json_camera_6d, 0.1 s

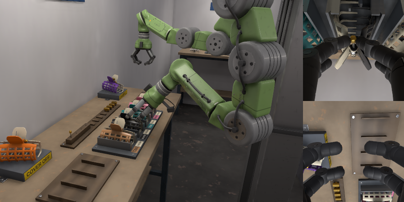R -49 -208 1411, -5 94 35, 97 13 -23, 26, tips 18 -21 131, 18 21 131, -18 20 130, -18 -20 130. L -63 54 970, -66 63 42, -26 33 -91, 6, tips 18 10 147, 18 -12 148, -18 -40 147, -18 41 147. Base. Camera 1333, 4 -94 -35
{"right": {"position": [-0.049, -0.208, 1.411], "rotation": [0.256, -0.325, 0.910, 0.966, 0.131, -0.225], "gripper": 0.026, "thumb": [0.018, -0.021, 0.131], "index": [0.018, 0.021, 0.131], "middle": [-0.018, 0.020, 0.130], "ring": [-0.018, -0.020, 0.130]}, "left": {"position": [-0.063, 0.054, 0.970], "rotation": [0.705, 0.707, 0.054, -0.262, 0.330, -0.907], "gripper": 0.006, "thumb": [0.018, 0.010, 0.147], "index": [0.018, -0.012, 0.148], "middle": [-0.018, -0.040, 0.147], "ring": [-0.018, 0.041, 0.147]}, "base": [0.000, 0.000, 0.000]}

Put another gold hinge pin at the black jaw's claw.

{"right": {"position": [-0.049, -0.208, 1.411], "rotation": [0.256, -0.327, 0.910, 0.965, 0.131, -0.225], "gripper": 0.026, "thumb": [0.018, -0.021, 0.131], "index": [0.018, 0.021, 0.131], "middle": [-0.018, 0.021, 0.130], "ring": [-0.018, -0.020, 0.130]}, "left": {"position": [-0.063, 0.054, 0.970], "rotation": [0.704, 0.708, 0.054, -0.262, 0.330, -0.907], "gripper": 0.002, "thumb": [0.018, 0.012, 0.147], "index": [0.018, -0.012, 0.147], "middle": [-0.018, -0.041, 0.147], "ring": [-0.018, 0.041, 0.147]}, "base": [0.000, 0.000, 0.000]}
